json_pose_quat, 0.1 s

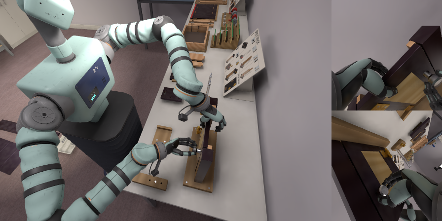R 523 -137 222, 100 0 -2, -1 95 -32, 23, tips 11 21 104, 20 57 105, 5 56 105. L 570 -62 278, 0 0 -100, -100 0 0, 36, tips 12 -15 104, 18 -63 105, 4 -64 105. Base. Camera 516 -396 795, -20 58 -79, 96 26 -6
{"right": {"position": [0.523, -0.137, 0.222], "rotation": [0.689, -0.118, 0.706, -0.113], "gripper": 0.023, "thumb": [0.011, 0.021, 0.104], "index": [0.020, 0.057, 0.105], "middle": [0.005, 0.056, 0.105]}, "left": {"position": [0.570, -0.062, 0.278], "rotation": [0.001, -0.707, 0.707, 0.000], "gripper": 0.036, "thumb": [0.012, -0.015, 0.104], "index": [0.018, -0.063, 0.105], "middle": [0.004, -0.064, 0.105]}, "base": [0.000, 0.000, 0.000]}

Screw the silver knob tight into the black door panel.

{"right": {"position": [0.524, -0.138, 0.219], "rotation": [0.671, -0.206, 0.684, -0.198], "gripper": 0.026, "thumb": [0.011, 0.019, 0.104], "index": [0.020, 0.059, 0.105], "middle": [0.005, 0.058, 0.105]}, "left": {"position": [0.573, -0.062, 0.278], "gripper": 0.021, "thumb": [0.013, -0.029, 0.102], "index": [0.018, -0.064, 0.105]}}
